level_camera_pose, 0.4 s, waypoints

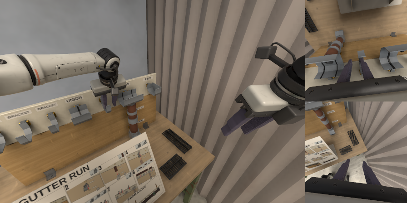R 242 263 255, -3 94 34, 99 0 10, 52. L -211 342 503, -24 91 33, -80 0 -60, 32. Base. Camera 659, 0 54 84, 100 0 0
R560566314497594534599500510052 L447586376476591533420500440032 B500500500

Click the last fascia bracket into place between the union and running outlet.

R561566314497594534599500510052 L447591376476591533420500440032
